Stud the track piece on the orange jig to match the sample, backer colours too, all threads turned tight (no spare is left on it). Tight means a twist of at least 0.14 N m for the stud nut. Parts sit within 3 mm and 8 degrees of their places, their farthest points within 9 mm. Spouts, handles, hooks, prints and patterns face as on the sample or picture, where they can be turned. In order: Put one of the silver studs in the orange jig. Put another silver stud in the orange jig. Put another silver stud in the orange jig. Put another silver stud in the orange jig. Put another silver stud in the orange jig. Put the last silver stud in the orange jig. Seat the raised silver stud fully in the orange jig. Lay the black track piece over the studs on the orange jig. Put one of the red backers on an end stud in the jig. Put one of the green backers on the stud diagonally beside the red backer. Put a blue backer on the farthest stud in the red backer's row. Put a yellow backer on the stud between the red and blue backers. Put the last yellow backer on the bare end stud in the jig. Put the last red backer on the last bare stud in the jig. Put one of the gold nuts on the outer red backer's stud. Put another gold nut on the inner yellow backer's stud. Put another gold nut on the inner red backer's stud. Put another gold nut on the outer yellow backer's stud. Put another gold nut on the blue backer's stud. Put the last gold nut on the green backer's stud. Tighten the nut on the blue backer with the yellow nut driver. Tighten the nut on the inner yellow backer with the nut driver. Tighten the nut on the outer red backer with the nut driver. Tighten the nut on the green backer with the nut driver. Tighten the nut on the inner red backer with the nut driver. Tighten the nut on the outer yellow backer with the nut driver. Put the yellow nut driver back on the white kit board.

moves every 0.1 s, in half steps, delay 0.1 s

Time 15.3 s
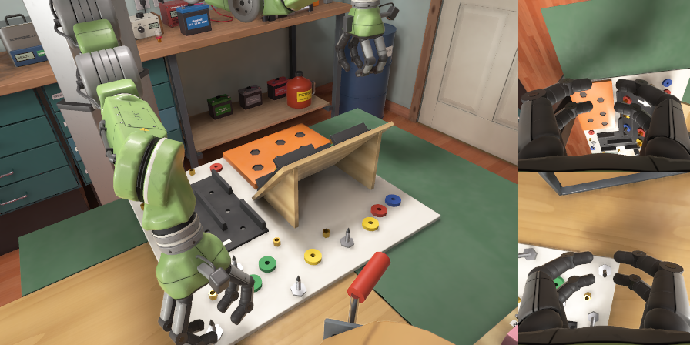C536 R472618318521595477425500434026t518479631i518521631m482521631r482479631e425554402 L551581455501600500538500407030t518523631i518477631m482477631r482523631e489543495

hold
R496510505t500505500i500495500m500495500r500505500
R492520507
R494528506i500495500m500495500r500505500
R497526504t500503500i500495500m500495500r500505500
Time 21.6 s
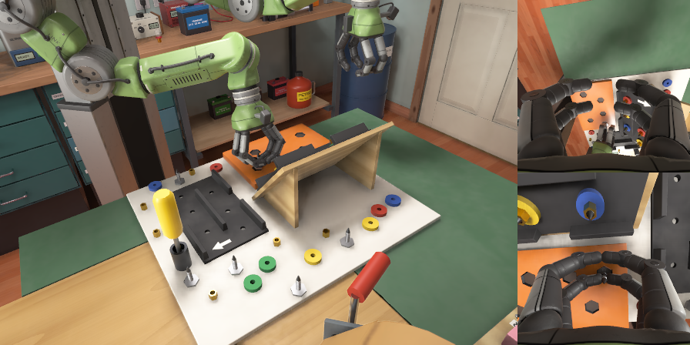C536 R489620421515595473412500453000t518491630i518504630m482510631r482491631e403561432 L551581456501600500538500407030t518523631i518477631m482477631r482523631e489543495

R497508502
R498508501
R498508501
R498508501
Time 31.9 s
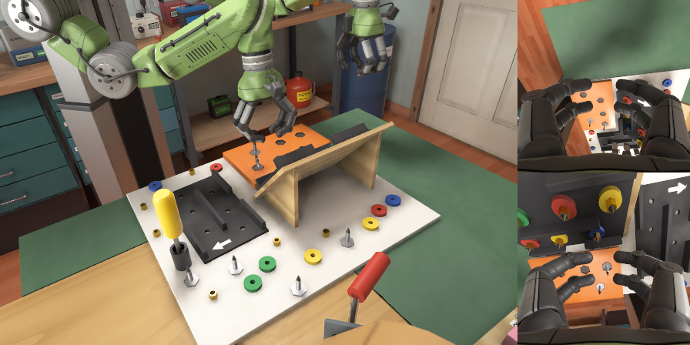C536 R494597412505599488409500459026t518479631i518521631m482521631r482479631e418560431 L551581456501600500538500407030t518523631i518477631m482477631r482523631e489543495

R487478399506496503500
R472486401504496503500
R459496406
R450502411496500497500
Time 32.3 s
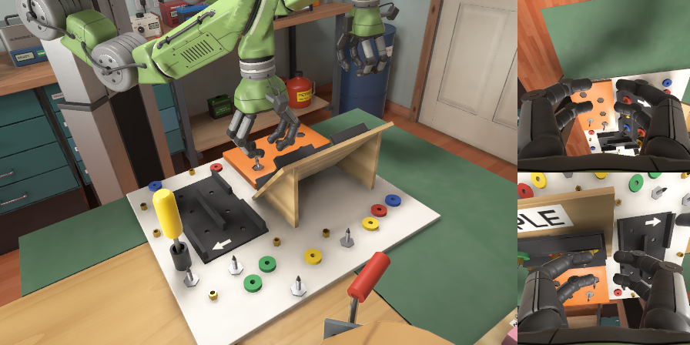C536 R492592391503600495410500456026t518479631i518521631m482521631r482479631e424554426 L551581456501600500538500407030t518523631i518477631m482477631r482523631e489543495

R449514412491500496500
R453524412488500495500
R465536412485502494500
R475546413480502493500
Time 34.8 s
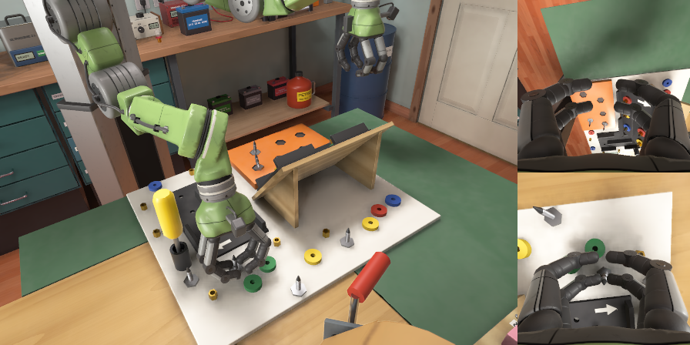C536 R478625348513595472410500456007t518487631i518510631m482511631r482489631e418568423 L551581455501600500538500407030t518523631i518477631m482477631r482523631e489543495

Rt500504500m500500499r500500499
Rt500504500i500496500
Rt500504500
Rt500505500
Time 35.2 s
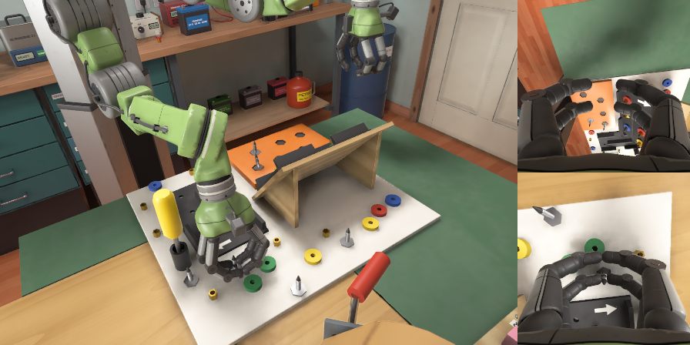C536 R478625348513595472410500456000t518492631i518505632m482511631r482489631e418568423 L551581455501600500538500407030t518523631i518477631m482477631r482523631e489543495

R499496503t500501498i500496497m500496498r500504498
R498482501
R498466501t500501498i500494497m500495499r500505499
R500446504m500495499
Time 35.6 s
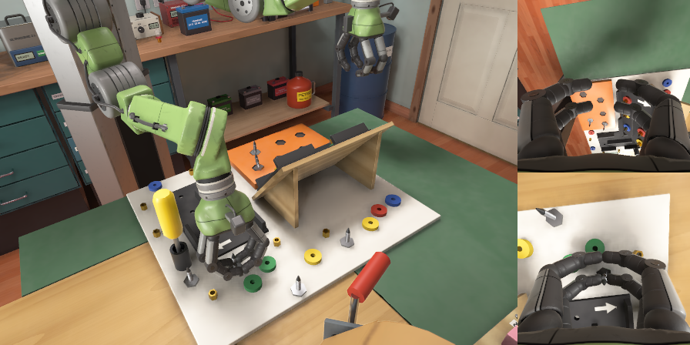C536 R478623348513595472410500456000t518492630i518505631m482510630r482490630e418568423 L551581455501600500538500407030t518523631i518477631m482477631r482523631e489543495

R504430511500502500500
R515414523500504500500m500496498r500504498
R527406535500504500500
R537404546500506500500
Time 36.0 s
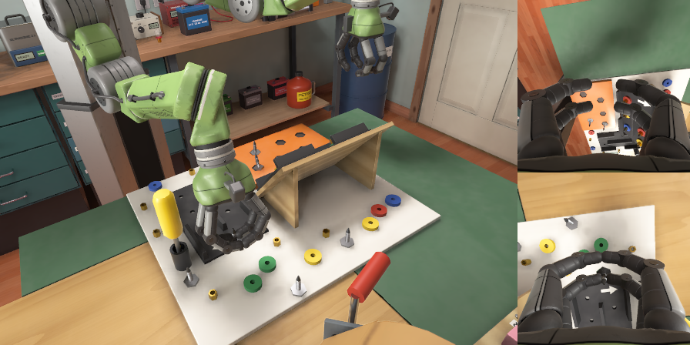C536 R480608351513595472409500457000t518492631i518504631m482510631r482490631e419565423 L551581455501600500538500407030t518523631i518477631m482477631r482523631e489543495

R544408551500506500500i500497498
R550414557501506502500
R555422561503506501500
R557434569t500502499
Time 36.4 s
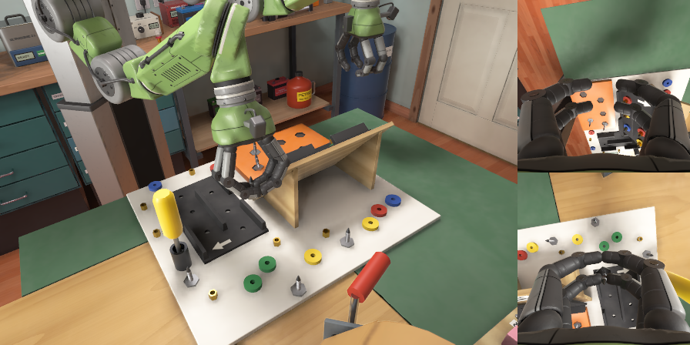C536 R489590361512595471408499461000t518492631i518504631m482510631r482490631e423560422 L551581455501600500538500407030t518523631i518477631m482477631r482523631e489543495

R556452579500502500500
R548484590
R539514599t500501499
R524536601502498499500
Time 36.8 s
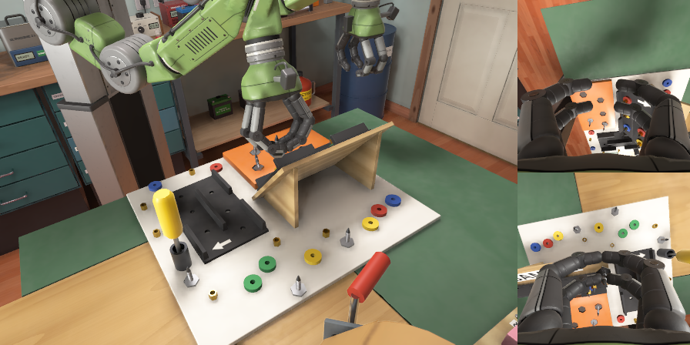C536 R500583378511595470407499463000t518492631i518504631m482510631r482490631e429555424 L551581455501600500538500407030t518523631i518477631m482477631r482523631e489543495

R514546600502496499500
R504554598502496499500
R499556597502496499500i500498498
R496556596502496499500
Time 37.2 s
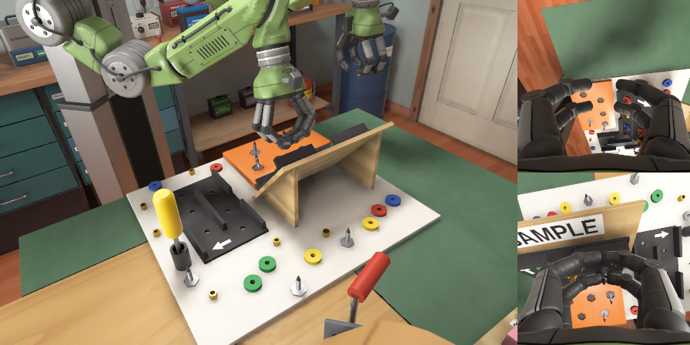C536 R504593399512595471408499461000t518491631i518504631m482510631r482490631e425559429 L551581456501600500538500407030t518523631i518477631m482477631r482523631e489543495

R494558595502494499500
R493562593t500501499
R494562588500496500500
R497562577500496500500
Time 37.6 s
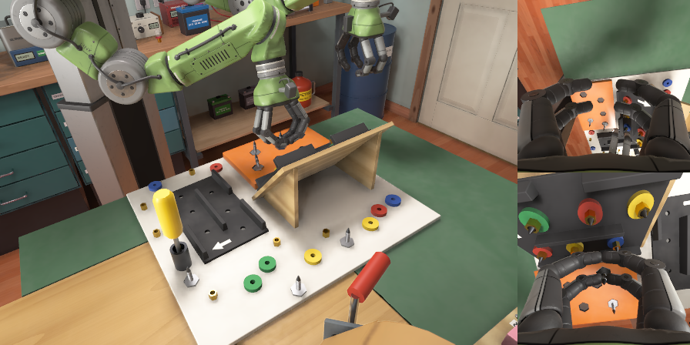C536 R503606419513595471409500458000t518491630i518504631m482510631r482490631e420564433 L551581456501600500538500407030t518523631i518477631m482477631r482523631e489543495

R498560558502496499500
R499548535
R497532515
R497516504
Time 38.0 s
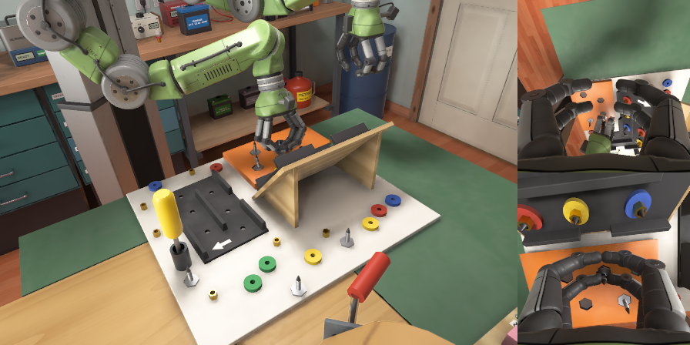C536 R503617429514595471410500456000t518491630i518504630m482510631r482490631e419568434 L551581456501600500538500407030t518523631i518477631m482477631r482523631e489543495

R498506501
R498500501
R498500501
hold
hold
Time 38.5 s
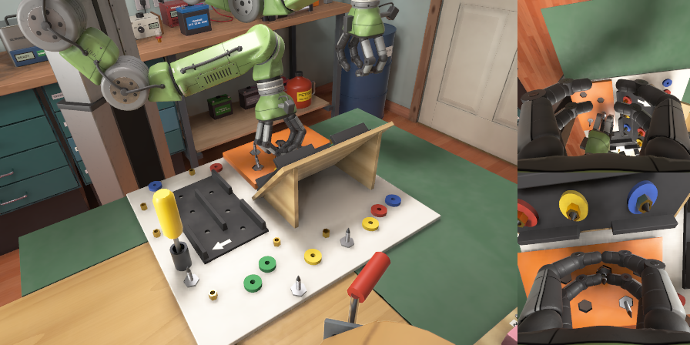C536 R503619430514595472410500456000t518491630i518504630m482510631r482490631e419569434 L551581456501600500538500407030t518523631i518477631m482477631r482523631e489543495

hold
R498502501
R497506499
R497510499
R498510501
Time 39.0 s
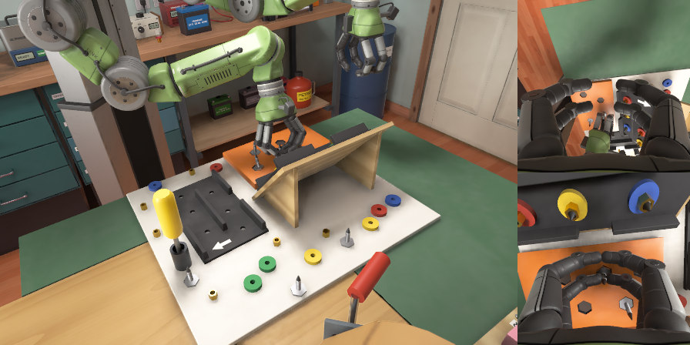C536 R503620430514595472410500456000t518491630i518504630m482510631r482490631e419569434 L551581456501600500538500407030t518523631i518477631m482477631r482523631e489543495

R498508501
R498506501
R498506501
hold
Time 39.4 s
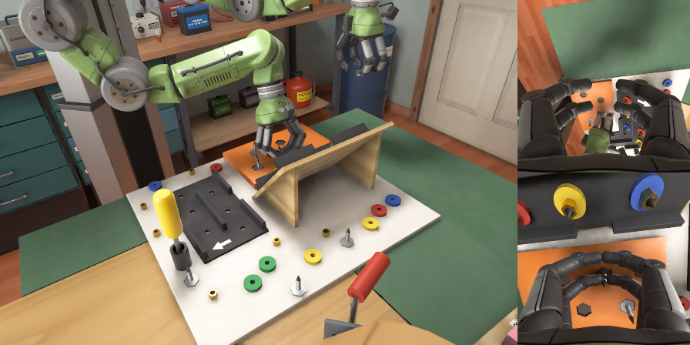C536 R503621430514595472410500456000t518491630i518504630m482510631r482490630e418569434 L551581456501600500538500407030t518523631i518477631m482477631r482523631e489543495

Ri500497498
R499502498
hold
hold
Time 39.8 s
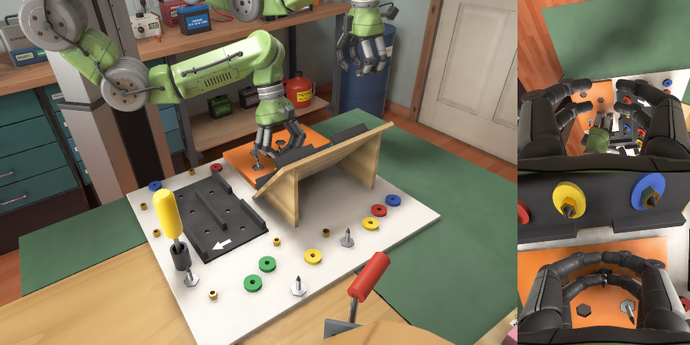C536 R503622430514595472410500456000t518491630i518504630m482510631r482490630e418569434 L551581456501600500538500407030t518523631i518477631m482477631r482523631e489543495

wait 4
R498498501t500500499i500500499m500498499r500502499
Rt500494500i500508500m500504500r500496500
R500498500t500488501i500516500m500509500r500491500
Rt500488502i500517501m500510500r500489500
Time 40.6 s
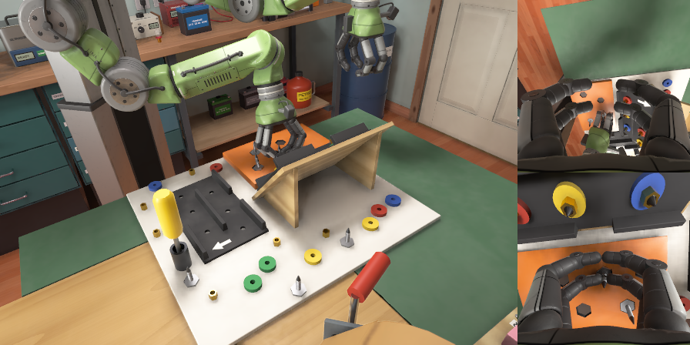C536 R503622430514595472410500456004t518488630i518508630m482512631r482489630e418569434 L551581456501600500538500407030t518523631i518477631m482477631r482523631e489543495

R498496501t500492500m500508500
R498494501i500505500
R498482501t500500499
R497466499
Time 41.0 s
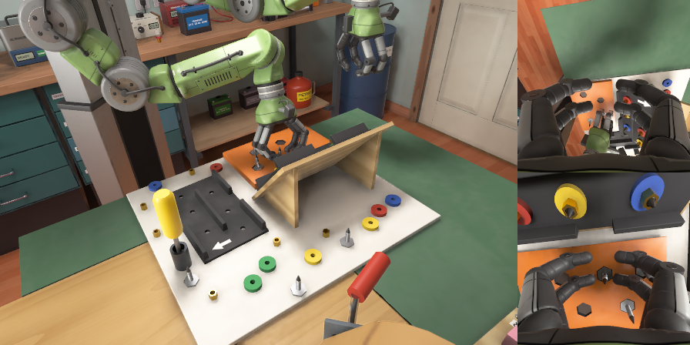C536 R503621430514595472410500456028t518478630i518522631m482520631r482479630e418569434 L551581456501600500538500407030t518523631i518477631m482477631r482523631e489543495

R497450495i500499500
R497440486
R500436459
R500440431
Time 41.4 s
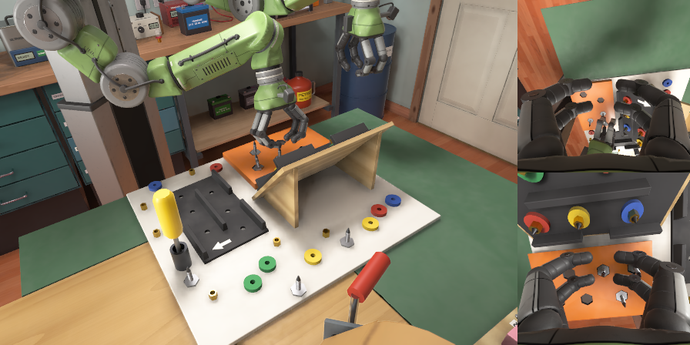C536 R503610428514595472410501456026t518479630i518521630m482521631r482479631e419567434 L551581456501600500538500407030t518523631i518477631m482477631r482523631e489543495

R500446410
R501448403
R501450403
R501450403
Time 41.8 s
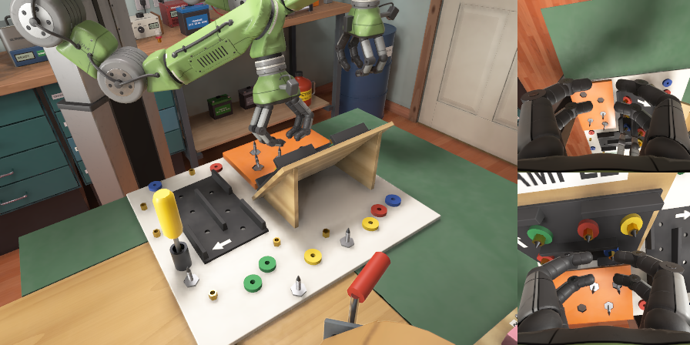C536 R503599409514595473410501456026t518479630i518521630m482521631r482479631e421563432 L551581456501600500538500407030t518523631i518477631m482477631r482523631e489543495

R501450403
R501452403
R503456402
R502464401
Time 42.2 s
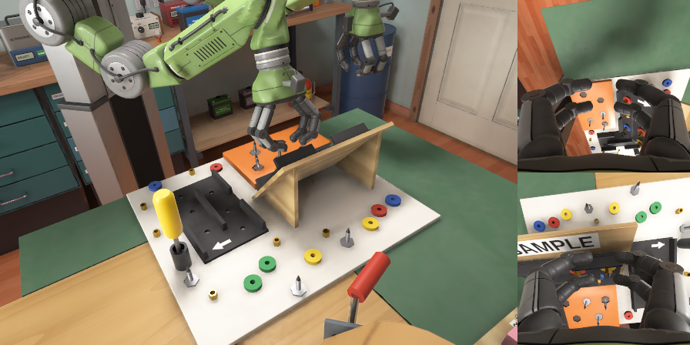C536 R504589388514595473410500456026t518479630i518521630m482521631r482479631e426559428 L551581456501600500538500407030t518523631i518477631m482477631r482523631e489543495

R502478396
R502498396
R502522401
R501544408
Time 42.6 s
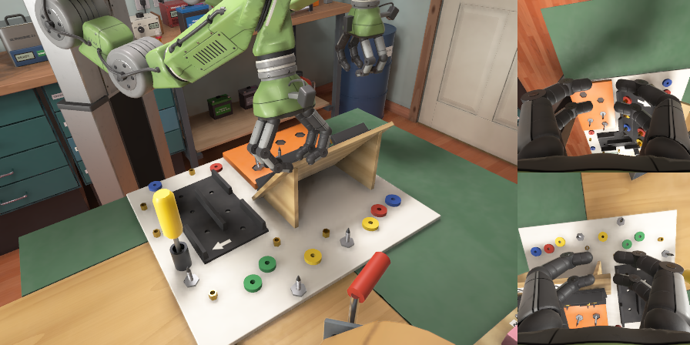C536 R505586366513595473410500456026t518479630i518521630m482521631r482479631e433556420 L551581456501600500538500407030t518523631i518477631m482477631r482523631e489543495

R501562415
R499570420
R499574425
R498574428
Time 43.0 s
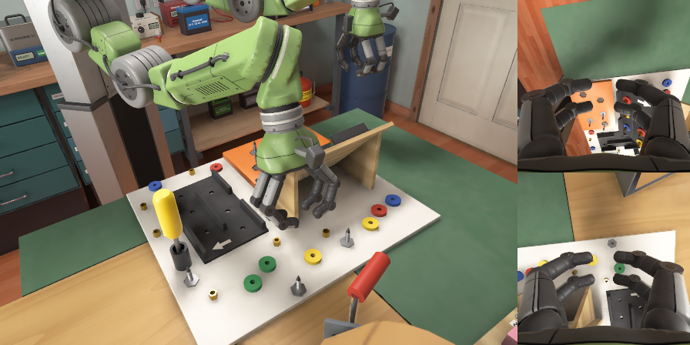C536 R505599347513595473410500456026t518479630i518521630m482521631r482479631e437558412 L551581455501600500538500407030t518523631i518477631m482477631r482523631e489543495

R499572441
R500566459
R498552480
R499536498
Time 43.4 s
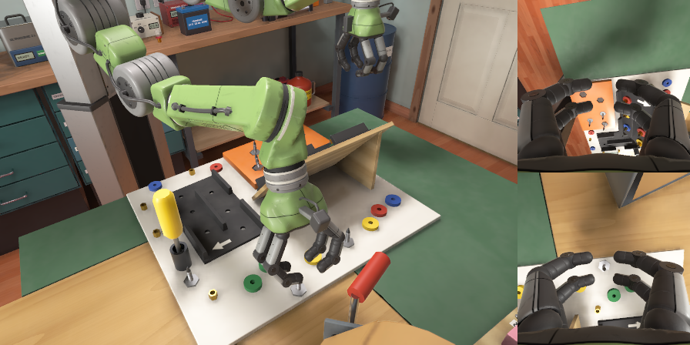C536 R505614335513595473410500456026t518479630i518521630m482521631r482479631e440559405 L551581455501600500538500407030t518523631i518477631m482477631r482523631e489543495

R500518504
R500506504
hold
hold
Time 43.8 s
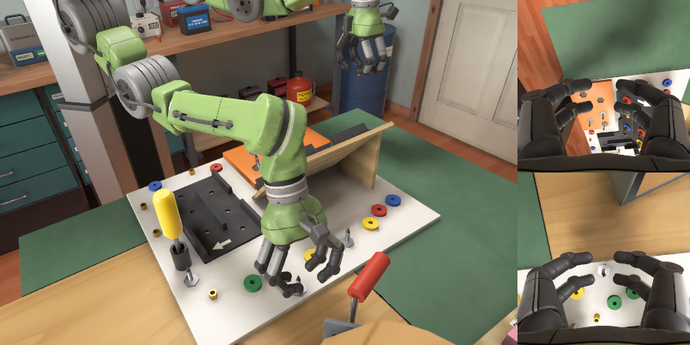C536 R505618335514595472410500456026t518479630i518521630m482521631r482479631e439560405 L551581455501600500538500407030t518523631i518477631m482477631r482523631e489543495

hold
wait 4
R498508505t500505500i500495500m500495500r500505500
R498520505
R500528504i500495500m500495500r500505500
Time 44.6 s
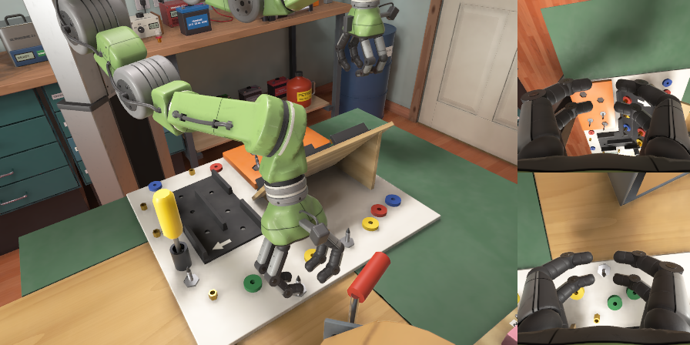C536 R505618335514595472410500456024t518480630i518520631m482520631r482479631e439561405 L551581455501600500538500407030t518523631i518477631m482477631r482523631e489543495

R499526503t500503500i500495500m500495500r500505500
R497522504i500495500m500495500r500505500
R498512501t500503500i500495500m500495500r500505500
R499504503t500503500i500495500m500495500r500505500
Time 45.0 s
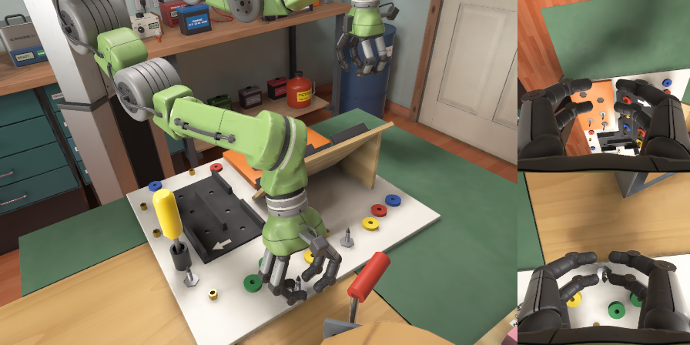C536 R505624335514595472410500456013t518485630i518514631m482514631r482486631e439562405 L551581455501600500538500407030t518523631i518477631m482477631r482523631e489543495

Rt500504500i500495500m500495500r500505500
R499498503t500504500i500495500m500495500r500505500
Rt500504500i500495500m500500499r500500499
Rt500504500m500501499r500499499
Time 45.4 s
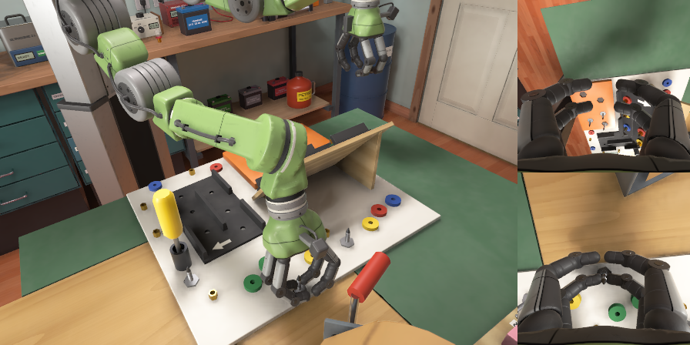C536 R505625335514595472410500456003t518489630i518508631m482510631r482490631e439562405 L551581455501600500538500407030t518523631i518477631m482477631r482523631e489543495

Rt500504500
R498496501t500504500
R499482503t500500499i500497498m500498499r500502499
R498464505t500500498i500496497m500496498r500504498
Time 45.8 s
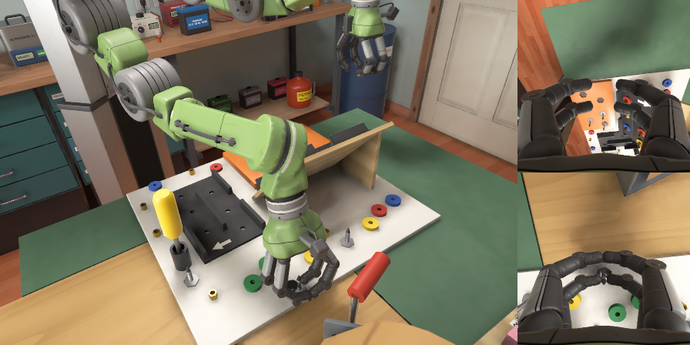C536 R505625335514595472410500456000t518493631i518506631m482511631r482489631e439562405 L551581455501600500538500407030t518523631i518477631m482477631r482523631e489543495

R500444509t500501498i500495497m500495498
R503430517500498500500i500496498r500503499
R506418536500496500500
R511412556500494500500
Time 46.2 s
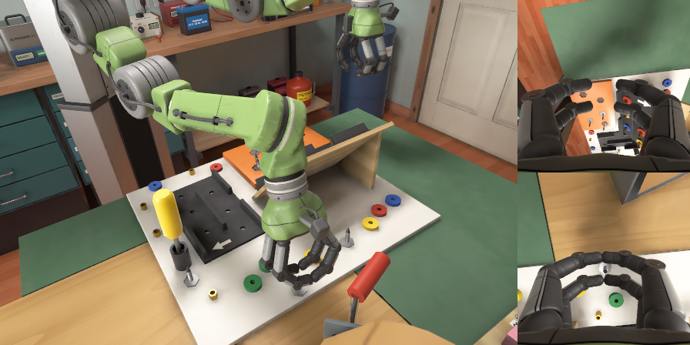C536 R505615337514595472410500456000t518492630i518504630m482507629r482492629e439560406 L551581455501600500538500407030t518523631i518477631m482477631r482523631e489543495

R514412570501494502500
R518414577501494502500
R517418580501494502500
R516422583501492502500
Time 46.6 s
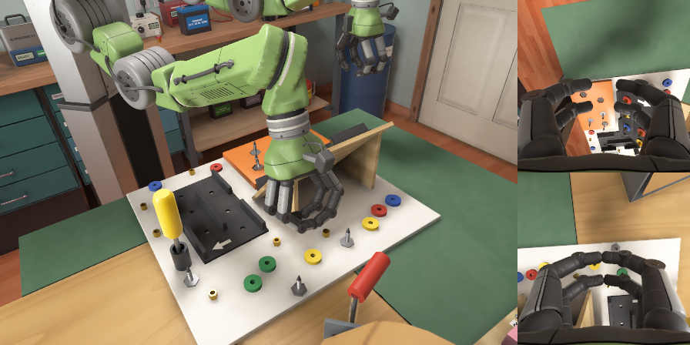C536 R508597350515595472412500452000t518492630i518504630m482507629r482492629e438558411 L551581455501600500538500407030t518523631i518477631m482477631r482523631e489543495

R516430590501492502500
R515440597503492501500
R512466603503492501500
R511488611500490500500
